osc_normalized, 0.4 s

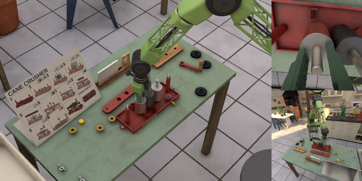R 827 270 119, 0 0 -100, -3 -100 0, 29. Base. Camera 383 1374 1499, 26 -62 -74, -92 -40 1

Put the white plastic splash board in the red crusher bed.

[0.001, 0.000, 0.095, 0.000, 0.000, 0.000, 0.43, 0.000, 0.000, 0.000]
